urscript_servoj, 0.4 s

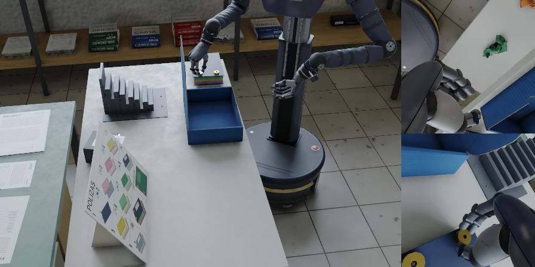R joints -36 13 15 131 7 -63 22, 311 -351 868, -1 0 -100, 93 -37 -1, 19, tips 15 29 124, 24 62 126, 7 63 126, -10 43 56, -22 42 51. L joints 8 42 -47 118 48 -52 157, 389 41 906, 33 -92 -21, 7 -20 98, 24, tips 15 -28 124, 21 -66 125, 4 -66 125, -12 -67 122, -28 -69 109. Torso joints 815. Base. Camera 2096 474 2046, -71 -33 -62, -41 91 -2
servoj([-0.6223, 0.2355, 0.2619, 2.2780, 0.1136, -1.0926, 0.3844]) # right
rq_move(205) # right
set_thumb([0.015, 0.029, 0.124]) # right
set_index([0.024, 0.062, 0.126]) # right
set_middle([0.007, 0.063, 0.126]) # right
set_ring([-0.010, 0.043, 0.056]) # right
set_little([-0.022, 0.042, 0.051]) # right
servoj([0.1431, 0.7292, -0.8183, 2.0572, 0.8455, -0.9030, 2.7386]) # left
rq_move(192) # left
set_thumb([0.015, -0.028, 0.124]) # left
set_index([0.021, -0.066, 0.125]) # left
set_middle([0.004, -0.066, 0.125]) # left
set_ring([-0.012, -0.067, 0.122]) # left
set_little([-0.028, -0.069, 0.109]) # left
set_torso([0.815])
set_base([0.000, 0.000, 0.0000])

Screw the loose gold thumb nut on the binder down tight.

servoj([-0.6635, 0.3306, 0.2620, 2.2640, 0.2269, -1.0201, 0.3096]) # right
rq_move(185) # right
set_thumb([0.015, 0.024, 0.124]) # right
set_index([0.024, 0.066, 0.126]) # right
set_middle([0.007, 0.068, 0.126]) # right
set_ring([-0.011, 0.043, 0.056]) # right
set_little([-0.021, 0.042, 0.051]) # right
servoj([0.1435, 0.7279, -0.8188, 2.0567, 0.8441, -0.9041, 2.7392]) # left
rq_move(191) # left
set_thumb([0.015, -0.027, 0.124]) # left
set_base([0.000, 0.000, 0.0003])
